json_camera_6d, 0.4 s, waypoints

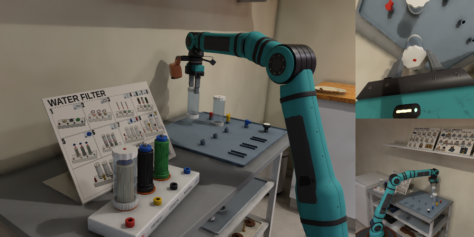R 77 -137 1464, -4 96 28, 34 28 -90, 57. Camera 461, 4 -96 -28
{"arm": {"position": [0.077, -0.137, 1.464], "rotation": [0.939, -0.060, 0.338, 0.341, 0.279, -0.898], "gripper": 0.057}}

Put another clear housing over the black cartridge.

{"arm": {"position": [0.078, -0.192, 1.446], "rotation": [0.939, -0.060, 0.338, 0.341, 0.280, -0.897], "gripper": 0.051}}
